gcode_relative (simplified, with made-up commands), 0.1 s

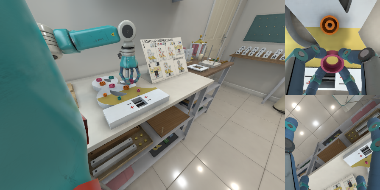R 351 47 383, 0 0 -100, 0 100 0, 126, tips 0 -73 123, 72 0 123, 0 72 123, -72 0 123. L 362 462 100, 0 1 -100, 73 69 1, 31, tips 0 22 123, 22 0 122, 0 -23 123, -23 0 123. Base. Head 52 34. Camera 131 69 318, 51 65 -57, 78 -62 0

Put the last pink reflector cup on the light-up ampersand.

T2 G91 G1 X7.6 Y-5.7 Z-3.5 A0.0 B0.0 C0.0 S16.6
